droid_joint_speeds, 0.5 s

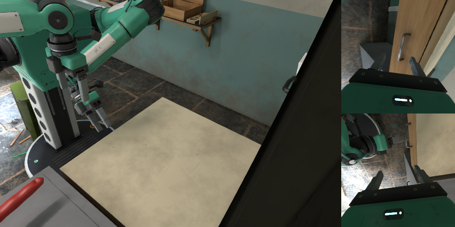R joints 133 41 -109 110 -58 90 -27, 490 -177 1018, 0 -1 -100, 100 1 0, 90. L joints 115 -4 -114 116 63 -80 38, 489 -100 826, 69 0 -72, 72 1 69, 70. Torso joints 453. Base. Camera 1029 -464 1399, -44 64 -63, 79 60 6

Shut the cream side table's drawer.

[0.00, 0.00, 0.00, 0.00, 0.00, 0.00, 0.00, 0.18, 0.05, -0.02, 0.09, 0.10, 0.08, -0.09, 0.07, 0.37, 0.000, 0.000, 0.000, 0.000]
